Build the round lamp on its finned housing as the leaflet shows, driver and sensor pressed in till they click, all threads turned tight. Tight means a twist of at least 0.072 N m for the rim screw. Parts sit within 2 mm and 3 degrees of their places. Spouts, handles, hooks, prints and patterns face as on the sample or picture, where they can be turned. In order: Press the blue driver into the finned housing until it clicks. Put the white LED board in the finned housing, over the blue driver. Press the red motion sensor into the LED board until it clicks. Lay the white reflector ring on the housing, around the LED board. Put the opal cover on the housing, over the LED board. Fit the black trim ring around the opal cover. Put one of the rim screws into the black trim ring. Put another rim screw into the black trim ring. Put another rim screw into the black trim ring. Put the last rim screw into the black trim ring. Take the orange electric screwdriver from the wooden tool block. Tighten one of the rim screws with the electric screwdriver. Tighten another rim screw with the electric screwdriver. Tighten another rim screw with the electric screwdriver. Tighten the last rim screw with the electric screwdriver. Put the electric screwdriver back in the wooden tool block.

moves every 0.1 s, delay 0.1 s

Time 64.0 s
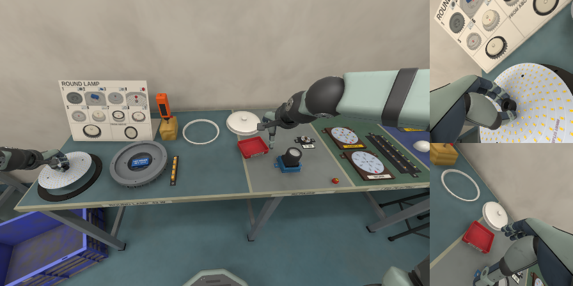C547 R538596349500600499494501600081t513490603i518589604m503590605r489590602e579517274 L347634346500600500531499405018t513477604i520445605m505448605r492464547e376561261

L544483508500510501500
L552494509500513501500
L554498509500513500500
L554499509500513499500
L554499509500513500500
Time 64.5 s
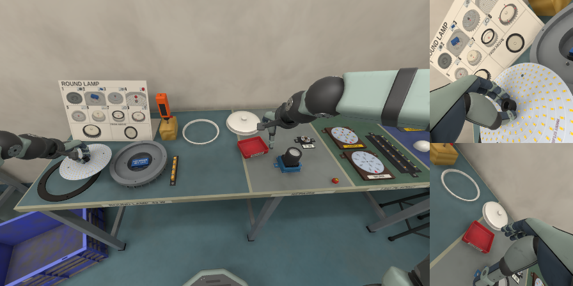C547 R538596349500600499494501600081t513490603i518589604m503590605r489590602e579518274 L372628350500600499511499401018t513477604i519445605m505448605r492464547e377554260

L553499509500513500500e508497514
L555499509500514500500
L553499509500513500500
L554498509501513499500
L548503507500512499500
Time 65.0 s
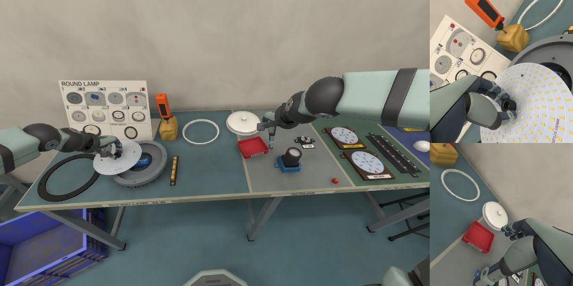C547 R538596349500600499494501600081t513490603i518589604m503590605r489590602e579518274 L398628355499600499488499401018t513477604i519445605m505448605r492464547e382551268

L538512506500509500500
L525517504500505500500
L511517501
L502512499t499489497
L500505498
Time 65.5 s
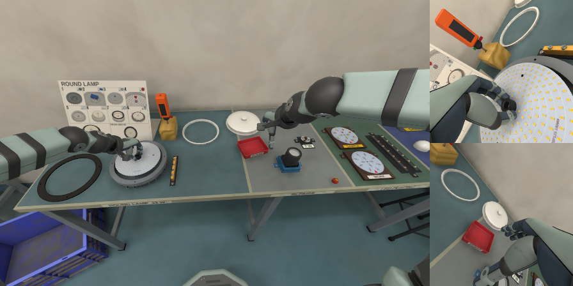C547 R538596349500600499494501600081t513490603i518589604m503590605r489590602e578517273 L415636358500600499475499403018t513477604i519445605m505448605r492464547e387552276

hold
hold
hold
L499502499501502499500
L498504498502504498500
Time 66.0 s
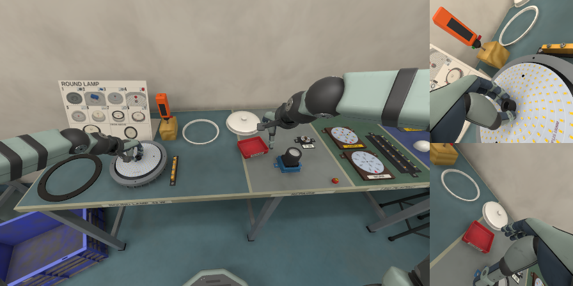C547 R538596349500600499494501600081t513490603i518589604m503590605r489590602e579517273 L415636358500600499475499403018t512477604i519445605m505448606r492464547e387552276

L498503498
hold
hold
hold
L502499499
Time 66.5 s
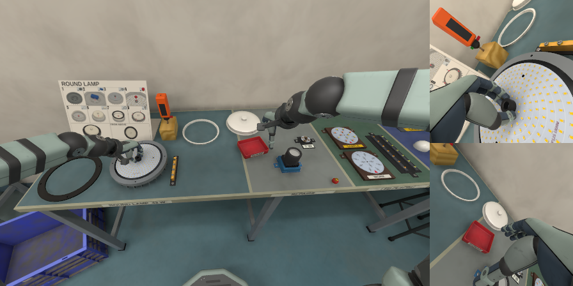C547 R538596349500600499494501600081t513490603i518589604m503590605r489590602e579517273 L414638358502600501471501404018t512477604i519445605m505448606r492464547e386554276

hold
hold
hold
L501500499
L501502499
L500504499
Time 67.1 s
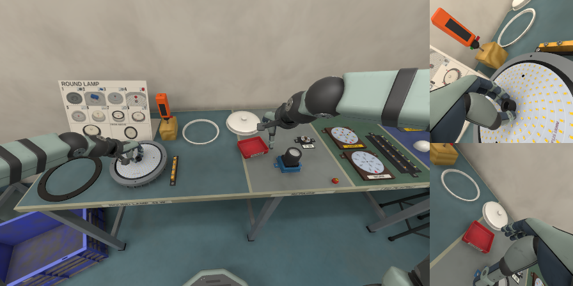C547 R538596349500600499494501600081t513490603i518589604m503590605r489590602e579517273 L415638358502600501471501404018t512477604i519445605m505448606r492464547e386554276

L500504499
L500504499
L501504499
L501503499
Lt501489497i500506498
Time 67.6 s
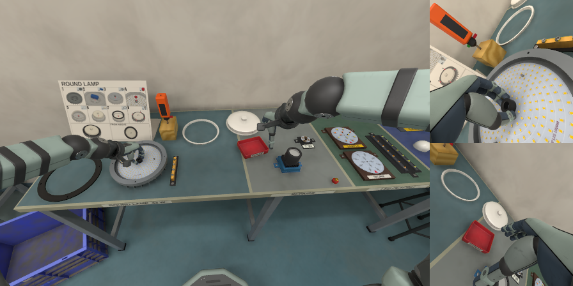C547 R538596349500600499494501600081t513490603i518589604m503590605r489590602e579518273 L414641358502600501471501404018t512477604i519446605m505448606r492464547e387555277

L500499499
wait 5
Lt501493498i499503499m500504498
Lt500499500i500501500m500501500
Lt500501500i500499500m500499500
hold
Lt500501500i500499500m500499500
Li500499500m500499500
Lt500504500i500496500m500495500
Lt500508500i500492500m500490500r500501503
Lt500510500r500501504
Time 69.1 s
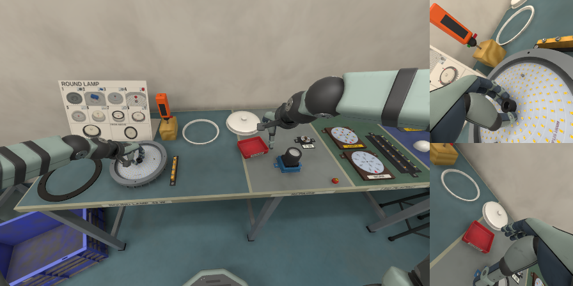C547 R538596349500600499494501600081t513490603i518589604m503590605r489590602e579518274 L414641358502600501471501404025t512480605i521442605m505444606r492464547e386556277

Lt500509499r500501504
Lt500504500r500501505
Lt500499500i499500500r500501504
Lt500496500r500501504
hold
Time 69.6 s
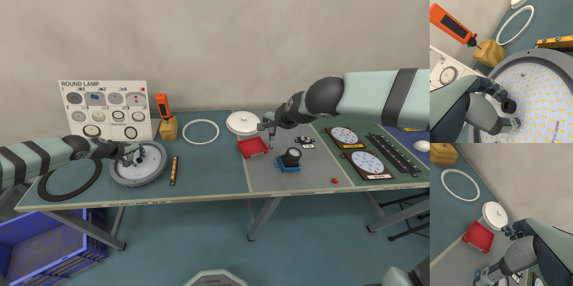C547 R538596349500600499494501600081t513490603i518589604m503590605r489590602e579518274 L414641358502600501471501404040t512489604i520436605m505436606r492466553e386556277

hold
R507502498t500502501i500498501m500497500r500497500 L501493498
R514506497t500506501i500494501m500494500r500494500 L501485497
R524511495t500509501i500491501m500491500r500491500 L503478493
R533515493t500511500i500489500m500489500r500490500 L507472487
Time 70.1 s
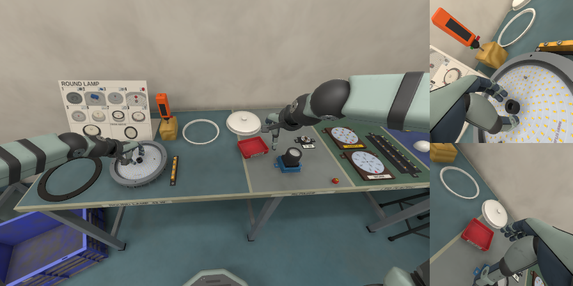C547 R542598348500600499494501600079t513493604i518585605m503586605r490586602e581518273 L415637357502600501471501404037t512485604i520437605m505436606r492466555e386554275

R540517492t500511500i500490500m500489500r500489500 L511466479
R545520492t500511500i500490500m500489500r500489500 L513462472
R547522491t500511500i500489500m500489500r500489500 L513463471
R547521491t500512500i500489500m500488500r500489500 L511468475
R547522492500500500500t500507500 L508477482
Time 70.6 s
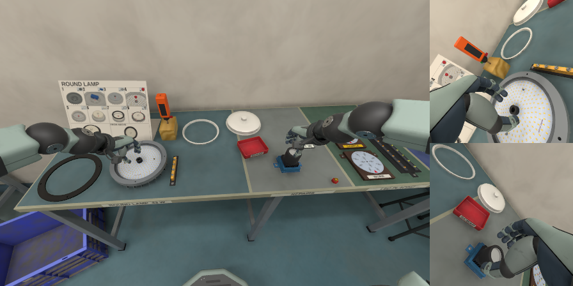C547 R562607345500600499494501600050t513508604i518570605m503571605r490571602e597527267 L419621347502600501471501404037t512485604i520437605m505436606r492466555e382545264

R547522493t501511499i500495499m500497499r500495500e530530483 L506485488
R546521493t500499500i500499500m500499500r500499500 L503493494
R545521492500500500500t500501500i500497500m500497500r500497500
R538519493t499499500i500499500m500499500r500497500e509510489 L499499499
R532515494t501519496i500490498m500495499e492486499
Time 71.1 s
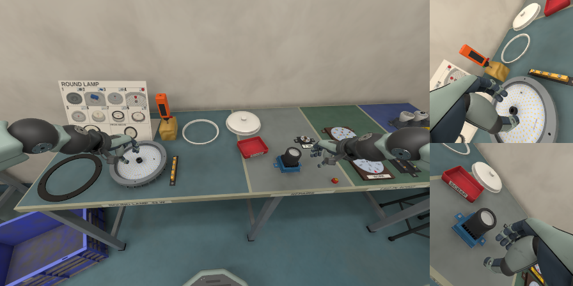C547 R590621341499600499494501600033t513516604i518561605m503562605r490562602e611542256 L422613341501600501471501404037t512485604i520437605m505436606r492466555e381542260

R531513494500500500500t500501500i500499500m500499500e489481503
R535515493t500502500i500499500e493491505
R541519492t499493502i500503501m500500501e497498508
R539523493e498503512
R531524494501501500500e499507515
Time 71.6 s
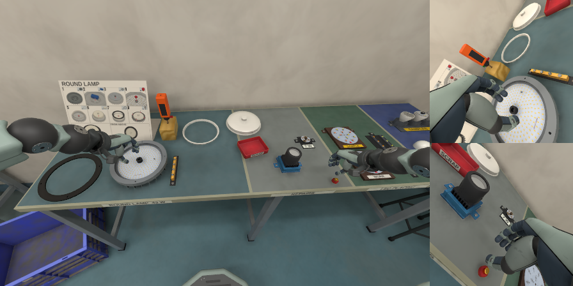C547 R610630338499600499494501600026t513520604i518559605m503560605r490560602e609538257 L422613341501600501471501404037t512485604i520437605m505436606r492466555e381542260

R518522496t500499500e499508516
R506516498e498506515
R500508499e498504510
R499502498
hold
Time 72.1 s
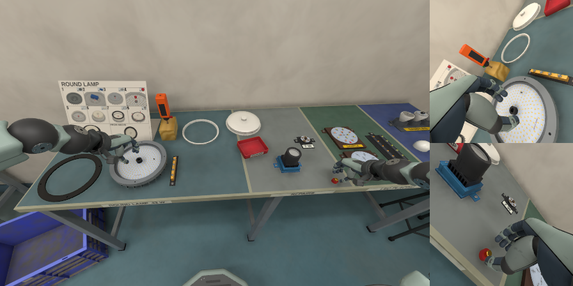C547 R616639337499600500494500600028t512519605i518559605m503560606r490560602e608541264 L422614341501600500471501404037t512485604i520437605m505436606r492466555e381542259

hold
hold
hold
R499499500 L499500499
L498500499
hold
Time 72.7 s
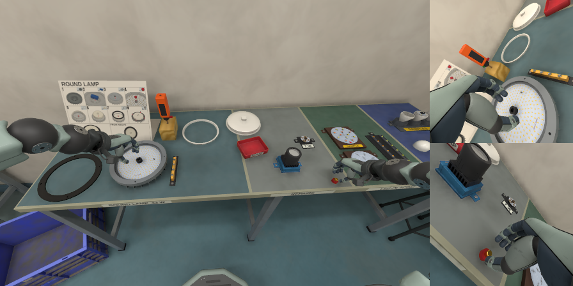C547 R616639337499600500494500600028t512519605i518559605m503560606r490560602e608541264 L422613341501600501471501404037t512485604i520437605m505436606r492466555e381542260

L499500499
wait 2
R500505499t500504500i500497500m500497500r500497500
R502511499i500498500m500498500r500496500
R502513499t501508498i500496499m500497499r500497500
R502512500t500501500i501500500m500499500
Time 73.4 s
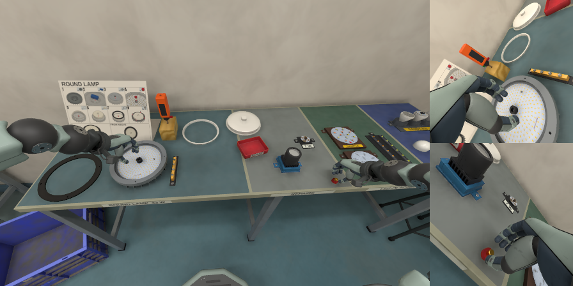C547 R617641337499600500494500600024t512521605i518557605m503558606r490558602e609542265 L421614341501600501471501404037t512485604i520437605m505436606r492466555e381542260

R501507499t500503499i500498499m500498499
Rt500498501i500501501m500499500
Rt500501500i499499500
Rt500503499i500498500m500499500r500495500
Rt500501500i500498500m500498500r500497500
